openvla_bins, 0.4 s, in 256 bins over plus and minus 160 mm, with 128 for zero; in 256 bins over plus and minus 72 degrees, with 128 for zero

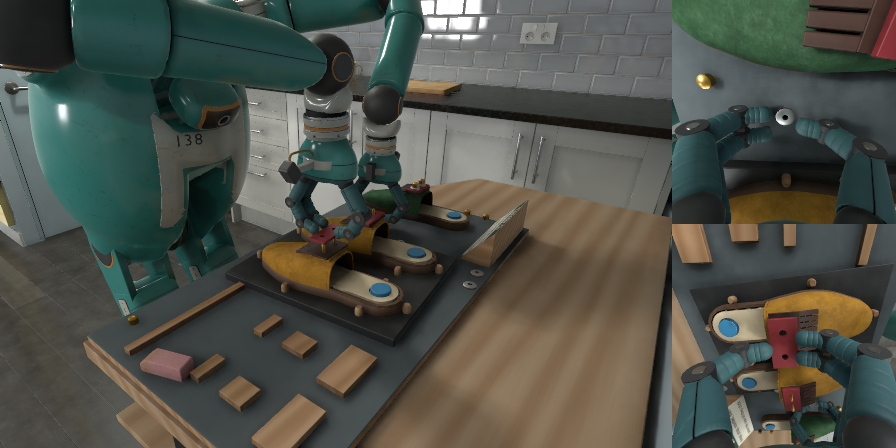R -10 16 625, 2 90 44, -80 -25 54, 22, tips 0 -20 129, 12 19 130, -12 19 130. L 85 -7 883, 0 90 44, 83 24 -50, 23, tips 0 21 129, 12 -20 131, -12 -19 130. Base. Camera 1192, 0 -90 -43

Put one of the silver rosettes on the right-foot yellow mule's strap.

128 137 132 128 128 128 37 128 128 128 128 128 128 128 128 128 128 135 131 128 128 128 47 128 128 128 128 128 128 128 128 128 128 128 128
